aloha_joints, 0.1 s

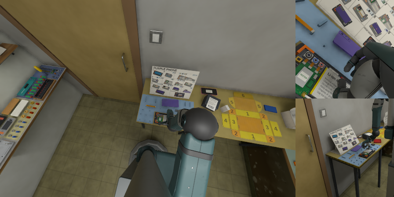R joints -88 60 118 -35 0, 66 475 40, 0 0 -100, 4 100 0, 9, tips 17 29 107, 18 64 108, 6 43 74. Torso joints 802. Base. Head 100 66. Camera -67 232 908, -8 40 -91, 98 18 0
[-1.530, 1.045, 2.067, -0.619, -0.004, 0.10, 0.017, 0.029, 0.107, 0.018, 0.064, 0.108, 0.006, 0.043, 0.074, 0.802, 0.000, 0.000, 0.000, 1.752, 1.151]

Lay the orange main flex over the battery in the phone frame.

[-1.534, 1.046, 2.067, -0.620, -0.002, 0.10, 0.017, 0.030, 0.107, 0.017, 0.064, 0.108, 0.006, 0.044, 0.074, 0.802, -0.031, 0.000, 0.000, 1.749, 1.150]
